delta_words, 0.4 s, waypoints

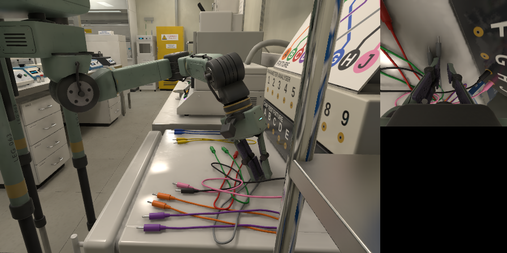R 166 277 473, 36 91 -22, 71 -42 -56, 16. Base. Camera 309, 0 33 94, 100 0 0

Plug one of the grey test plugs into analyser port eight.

R left 3 down 6 away 2 tipaway 2 tipleft 3 open 4
